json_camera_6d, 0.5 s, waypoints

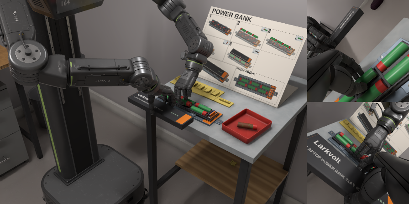R 19 17 1090, 2 83 56, 68 -42 60, 52, tips 12 8 105, 17 72 105, 3 72 105, -11 73 102, -23 67 91. L 111 -8 1213, 10 86 50, 69 -42 59, 12, tips 12 -27 105, 19 -52 105, 5 -51 105, -9 -36 47, -18 -35 43. Base. Camera 708, -2 -83 -56
{"right": {"position": [0.019, 0.017, 1.090], "rotation": [-0.736, -0.366, 0.569, 0.677, -0.420, 0.605], "gripper": 0.052, "thumb": [0.012, 0.008, 0.105], "index": [0.017, 0.072, 0.105], "middle": [0.003, 0.072, 0.105], "ring": [-0.011, 0.073, 0.102], "little": [-0.023, 0.067, 0.091]}, "left": {"position": [0.111, -0.008, 1.213], "rotation": [-0.722, -0.287, 0.629, 0.685, -0.422, 0.594], "gripper": 0.012, "thumb": [0.012, -0.027, 0.105], "index": [0.019, -0.052, 0.105], "middle": [0.005, -0.051, 0.105], "ring": [-0.009, -0.036, 0.047], "little": [-0.018, -0.035, 0.043]}, "base": [0.000, 0.000, 0.000]}

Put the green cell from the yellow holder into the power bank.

{"right": {"position": [0.019, 0.017, 1.090], "rotation": [-0.742, -0.358, 0.566, 0.670, -0.428, 0.607], "gripper": 0.037, "thumb": [0.014, 0.045, 0.094], "index": [0.017, 0.050, 0.102], "middle": [0.003, 0.059, 0.103], "ring": [-0.010, 0.068, 0.102], "little": [-0.023, 0.067, 0.091]}, "left": {"position": [0.109, -0.004, 1.218], "rotation": [-0.727, -0.340, 0.597, 0.685, -0.424, 0.592], "gripper": 0.000, "thumb": [0.014, -0.039, 0.100], "index": [0.019, -0.047, 0.104], "middle": [0.005, -0.044, 0.102], "ring": [-0.009, -0.035, 0.047], "little": [-0.018, -0.035, 0.043]}, "base": [0.000, 0.000, 0.001]}
